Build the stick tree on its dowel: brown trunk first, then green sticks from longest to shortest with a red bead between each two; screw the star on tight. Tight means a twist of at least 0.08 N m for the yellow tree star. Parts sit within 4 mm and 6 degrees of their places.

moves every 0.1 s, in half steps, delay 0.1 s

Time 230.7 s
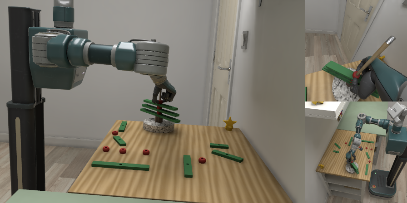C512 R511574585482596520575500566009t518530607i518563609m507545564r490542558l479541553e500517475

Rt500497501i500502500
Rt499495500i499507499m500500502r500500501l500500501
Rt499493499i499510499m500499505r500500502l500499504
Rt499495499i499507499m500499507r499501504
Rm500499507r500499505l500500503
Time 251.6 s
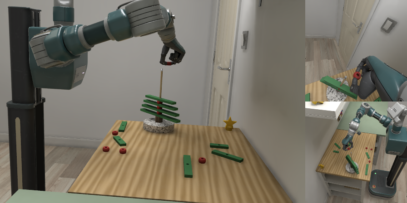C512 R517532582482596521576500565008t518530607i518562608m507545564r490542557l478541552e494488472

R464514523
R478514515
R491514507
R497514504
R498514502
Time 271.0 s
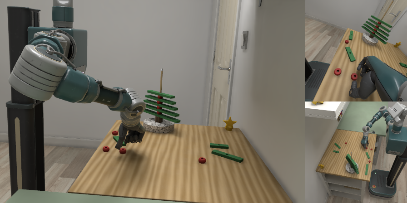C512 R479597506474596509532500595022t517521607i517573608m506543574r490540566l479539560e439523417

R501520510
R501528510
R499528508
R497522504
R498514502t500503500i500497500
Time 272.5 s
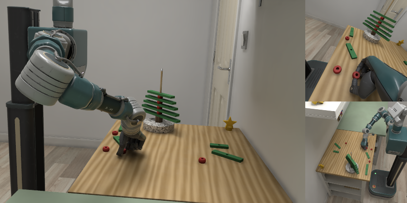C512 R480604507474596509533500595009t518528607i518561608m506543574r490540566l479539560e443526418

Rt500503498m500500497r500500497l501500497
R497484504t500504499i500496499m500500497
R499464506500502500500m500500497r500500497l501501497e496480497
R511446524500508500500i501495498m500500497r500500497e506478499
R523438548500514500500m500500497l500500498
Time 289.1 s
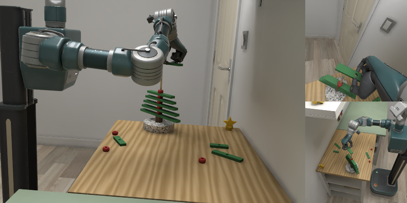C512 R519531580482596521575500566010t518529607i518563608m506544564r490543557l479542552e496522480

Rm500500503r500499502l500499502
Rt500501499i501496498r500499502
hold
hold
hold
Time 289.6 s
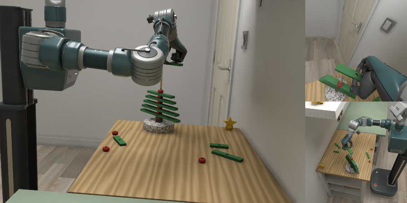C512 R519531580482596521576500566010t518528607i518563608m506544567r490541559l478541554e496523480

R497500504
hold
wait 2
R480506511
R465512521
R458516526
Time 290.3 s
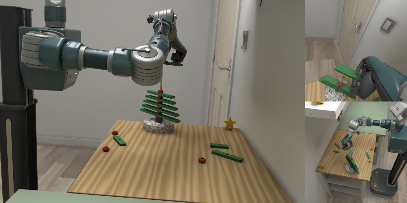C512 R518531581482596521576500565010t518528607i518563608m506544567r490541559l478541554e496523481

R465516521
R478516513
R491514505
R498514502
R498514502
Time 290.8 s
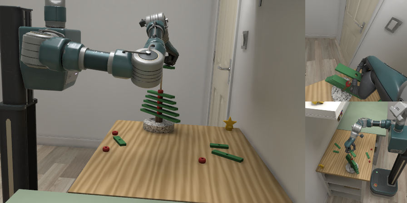C512 R511535585482596521576500565010t518528607i518563608m506544567r490541559l478541554e496525483

hold
hold
hold
R498506500
R500512500500500498500e499502494
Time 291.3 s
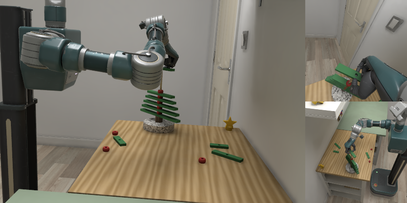C512 R511537585482596521576500566010t518528607i518563608m506544567r490541559l478541554e496526483

R500516500
R500512500
R498508502
hold
hold
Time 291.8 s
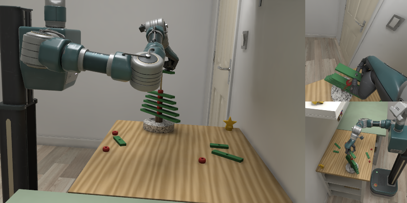C512 R512540585483596521576499565010t518528607i518563608m506544567r490541559l478541554e496527482

hold
R498514502
R498532502
R498554502
R498564502
R496564501
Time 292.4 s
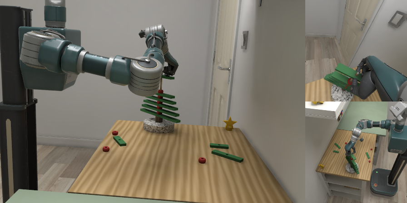C512 R512547585482596521576499565010t518528607i518563608m506544567r490541559l478541554e495531481

R498554502
R498540500
R498530500i500497499m500500501r500500501
R498516502t500501500i500499500m500500501r500500501
R498508502t500499500i500501500m500500499r500500499
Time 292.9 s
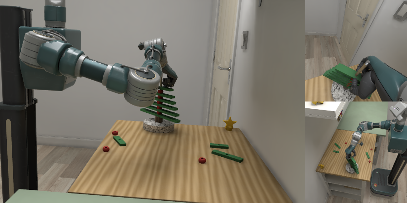C512 R512558585483596521576499565010t518528607i518563608m506544567r490541560l478541554e493538479

Rt500498500i500501500m500500499r500500499
Rt500497500i500502499
R498500502t500497500i500502499
Rt499495500i499507499m500500501r500500501l500500501
Ri499507500m500499504r500500502l500499502
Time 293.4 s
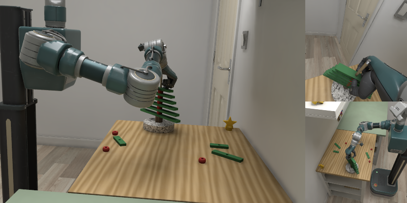C512 R512559585483596521576499565015t518525607i518566608m506544567r490541559l478541554e493539479

Rm500499505l500499504
Rm500500505r500500502l501499504
R505494495m500500504r500500502l501499503
R514484484r500500502l501500502
R515464466500498500500r500500502
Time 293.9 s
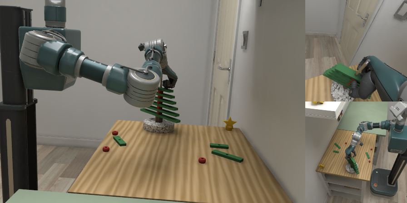C512 R512558584483596521576499566022t517521607i517573608m506544573r490541563l479539558e493539479

R501444450500496500500r500500502l500500501
R470446445500494500500
R432474452500490500500r500499501e489490450
R412516463500488500500r500499501
R410552467498486502500
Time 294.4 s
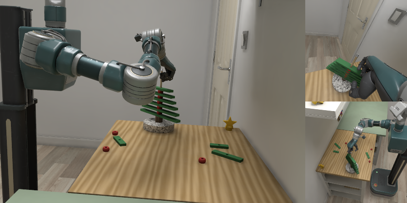C512 R508549573482596521573499569022t517521607i517573608m506543574r490541565l479539560e492535469

R417574470498486502500r500500501
R421584472500488502500
R425588475500488502500
R427592475500488502500
R431592476500488500500
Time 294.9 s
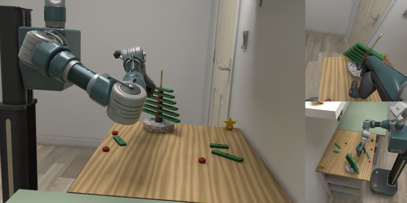C512 R486568564479596518564499577022t517521607i517573608m506543574r490540566l479539560e484547458

R431592474498490500500
R433590474498490500500
R435586476500490500500
R446572482500492500500e454528467
R459550488500494500500e469516477
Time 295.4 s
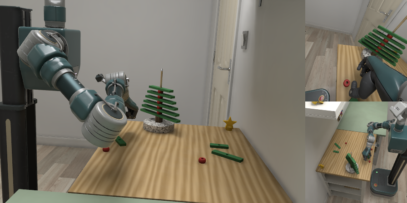C512 R470591558478596516557499582022t517521607i517573608m506543574r490540566l479539560e471560448

R479528493e482508487
R490514497
hold
R498502502
R498500502
hold
R498498502500498500500
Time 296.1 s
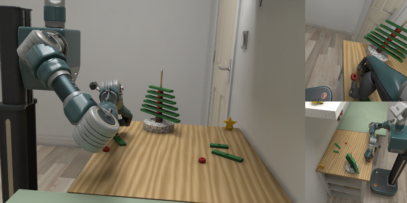C512 R466596556478596516556499583022t517521607i517573608m506543574r490540566l479539560e466563445

hold
hold
R501512506498500502500
R503522510
R503530510
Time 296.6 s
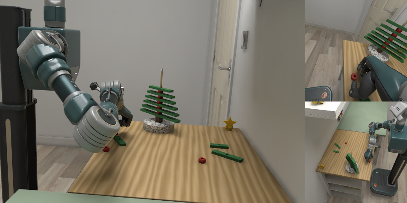C512 R466597556477596515555500584022t517521607i517573608m506543574r490540566l479539560e466563445

R499530506
R500524502
R498514502t500503500i500497500
R500508502t500505500i500495500
R498506502i501495500
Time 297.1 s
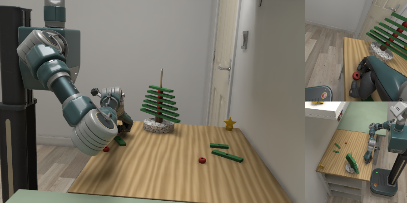C512 R466603557477596515555500584020t517523607i517571608m506543574r490540566l479539560e464566446

Ri501495500
Ri501495500
Rt500502500i500495500
Rt500503500i500495500
Rt501504500i501495500
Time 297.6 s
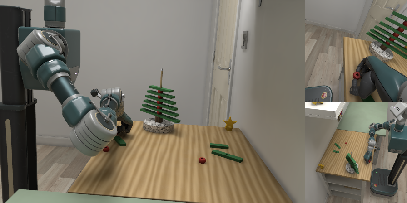C512 R466604557477596515555500584011t517527607i518563608m506543574r490540566l479539560e464566446

Ri501495500
Rt500500499i500498499
R500490502t500502498i500497498m500500497r500500497l501500497
R502472502t500503498
R510448503500502500500t500505498i501495498m500500497r500500497
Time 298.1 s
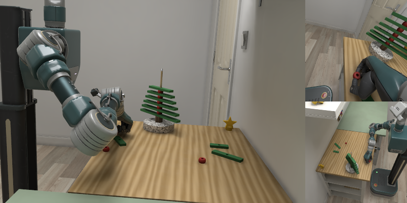C512 R466603557477596515555500584008t517529606i518561608m506544572r490540565l479539558e464566446

R525428508500504500500m500500497r500500497l500500497
R543418512500506500500m500500497r500500497
R560414517500508500500m500500497r500500497
R570414518500508500500m500500497r500500497l500501498
R574412519500508500500e551438526
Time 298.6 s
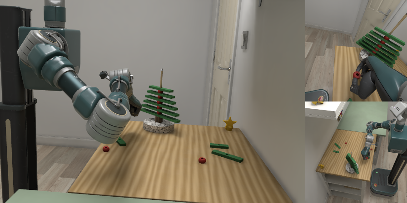C512 R476584559477596516559500581007t518530607i518562609m506544568r490540560l479539555e473558449

R576414517498508500500t500502499i501494497m500501498r500501498
R576414517498510498500
R574414517500510498500m500501498r499501499l500501499
R574414519500510498500
R574414521500508500500
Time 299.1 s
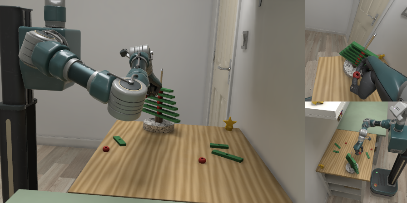C512 R496562563479596518565500576008t518530607i518562609m506545565r490541558l478541553e484544456

R574414521500510500500
R571412524500510500500
R568412530500512498500
R558418543500512498500
R547426555500512498500
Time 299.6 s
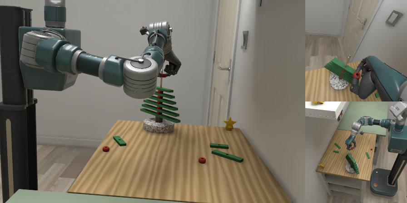C512 R514541569480596519571500570008t518530607i518562609m506545564r490541558l478541552e492530466

R526444558500510498500
R507468550
R495488532500504498500
R494498515
R497498506
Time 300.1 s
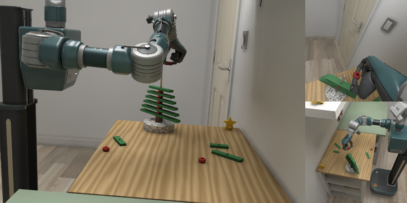C512 R519531581482596520575500566008t518530607i518562609m506545564r490541558l478541552e496520479

hold
R498500502t498502499r500501500
hold
hold
R482506512e500500500
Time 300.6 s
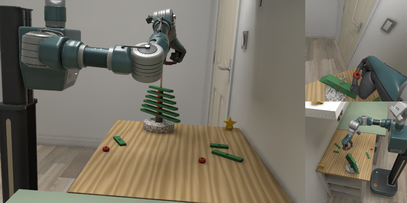C512 R518531581482596521575500566008t517530607i518562609m506545564r490542558l478541552e496520480

R467512519e501502508
R460516525e501506508
R464516523e501508508
R478516515500500502500
R491514507
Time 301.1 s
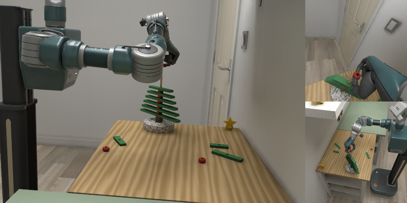C512 R511534585482596521575500566008t517530607i518562609m506545564r490542558l478541552e497521481

R498514502
R498512500
R498508502
hold
R498500502
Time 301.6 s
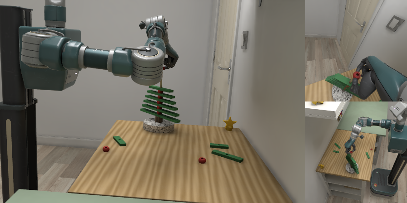C512 R511537585482596521576500566008t517530607i518562609m506545564r490542558l478541552e496523482

hold
hold
R498504502500500498500
R496510501
R496516501
R498514502
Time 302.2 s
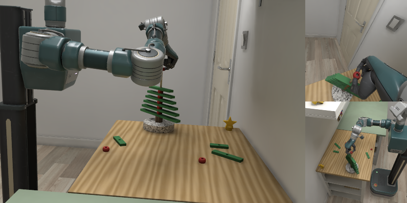C512 R511538585482596521576500566008t517530607i518562609m506545564r490542558l478541552e496523481

hold
R498506502
R498502502
hold
hold
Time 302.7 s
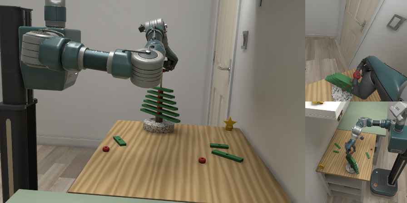C512 R511540585482596521576500566008t516530607i518561608m506545564r490542558l478541552e496524481

R498518502
R498540502
R498564500
R498570500
R498560502
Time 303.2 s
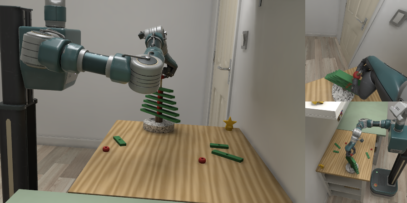C512 R511549585482596521576500566008t516530607i518561608m506545564r490542558l478541552e496529480

R498540502i501496498
R498522502t500501500i500498500
R498510502t500499500i500501500
R498504502t500498500i500501500
Rt500497500i500502499
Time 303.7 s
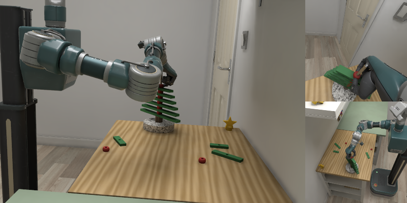C512 R511556585482596521576500565009t516530607i518563609m506545564r490542558l478541552e494535479

Rt500497500i500502499
Rt499494501i499507499m500500502r500500501l500500501
Rt500492501i499509500m500499505r500500503l500500503
Rt500495500i499507500m500500506r500499504
Rt500498499m500500506r500500504l500500503
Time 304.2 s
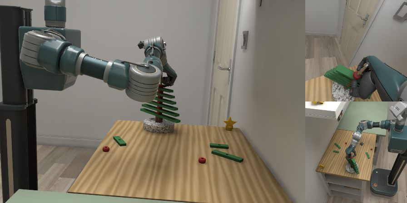C512 R511557585482596521576500565021t516522608i517571608m506544567r490542560l478541554e494535479

Rm500500505r500500503l501498504
R505492493t500500499m500499504r500500502
R517482480r500500502l501499503
R534478458r500500502
R549482438500498500500
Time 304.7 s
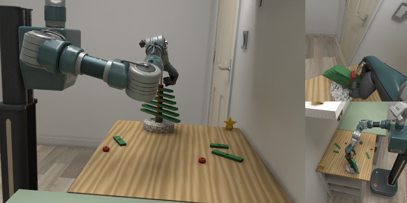C512 R513555583482596521576500566022t516521606i517573608m506543574r490541564l479539559e494534477

R559504426500496500500r500499501e485500437
R560530422500496500500
R560548422500496500500r500499501
R560552422500496500500
R560554422500496500500
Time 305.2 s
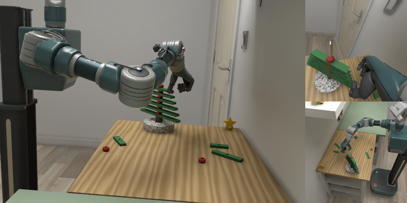C512 R529560564482596520574500568022t516521606i517573608m506543574r490540566l479539560e490536464

R558554423500496500500
R558552423500496500500
R560552424500496500500
R560554422498496500500
R560554422498496500500
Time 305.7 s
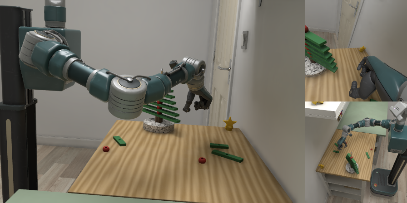C512 R542572546481596520571500570022t516521606i517573608m506543574r490540566l479539560e484542455

R560552424500496498500
R560550424500496498500
R558552423500496500500
R558552423500496500500
R557550427500496500500
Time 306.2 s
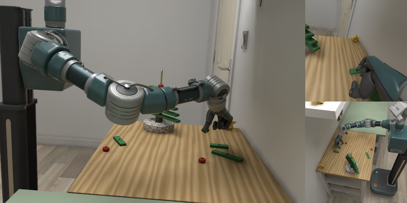C512 R559587524480596519569500573022t516521606i517573608m506543574r490540566l479539560e483546454

R555544429498496498500
R542534445498496498500
R527524464
R513512482
R505506491
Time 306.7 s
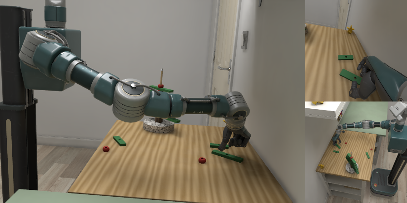C512 R570596510480596519566500575022t516521606i517573608m506543574r490540566l479539560e486546462

hold
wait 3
R498498502
hold
R497500504
R499510508
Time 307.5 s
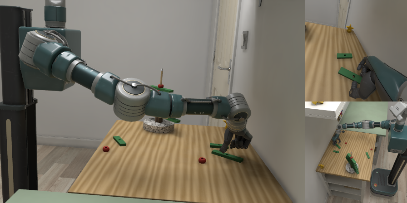C512 R571597509480596518567500575022t516521606i517573608m506543574r490540566l479539560e487545463

R501522510
R501530508500498502500
R499528504
R498520502500500500500
R496512501t501504500i501496500
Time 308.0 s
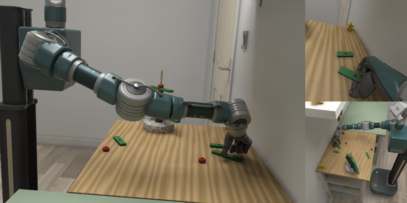C512 R572603510479596518566500575022t516521606i517573608m506543574r490540566l479539560e488546468

R496506501t501505500i501495500
R498502502
R498500502i500495500
Ri500495500
Rt500502500i500495500
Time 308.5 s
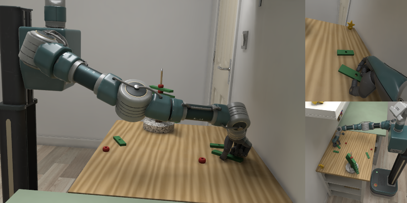C512 R572605510479596518566500575014t517526606i518567608m506543574r490540566l479539560e488547468

Rt500503500i500495500
Rt500504500i500499500
Rt500501499i500498499
Rt500503499i501496498m500500497r500500497l500500498
R495486503t500504498i501494497l501500497
R495466505i501495498m500500497r500500497e502484486
R488442512t500504499i501494498m500500497r500500497l501501497
